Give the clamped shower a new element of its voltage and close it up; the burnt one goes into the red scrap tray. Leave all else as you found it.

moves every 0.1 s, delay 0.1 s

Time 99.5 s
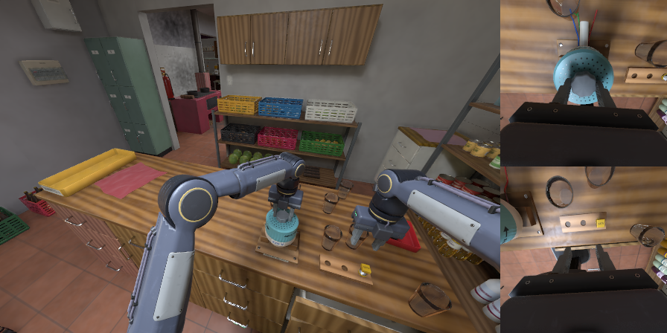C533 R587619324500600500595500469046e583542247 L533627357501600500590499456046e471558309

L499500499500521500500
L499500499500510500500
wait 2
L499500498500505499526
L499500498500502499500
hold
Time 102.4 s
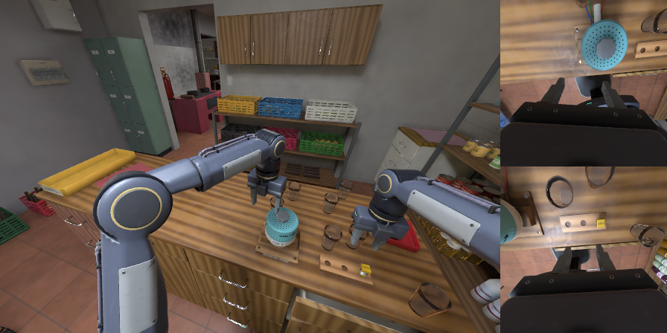C533 R587619324500600500595500469046e583542248 L515606350500600499587499452072e456548298

done
